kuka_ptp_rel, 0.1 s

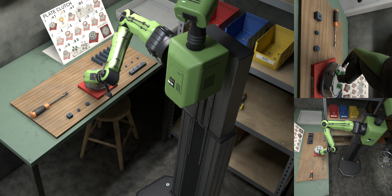R joints -49 69 126 -99 72, 191 -521 968, -48 -55 -68, 75 -66 0, 17, tips 15 25 124, 15 70 125, 6 44 74, -10 40 66. Torso joints 823. Base. Camera 927 851 2317, -45 -57 -69, -81 59 4

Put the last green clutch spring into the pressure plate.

PTP_REL {A1 0.58, A2 -0.74, A3 -0.67, A4 -0.05, A5 -0.38}
GRIP(17.4)
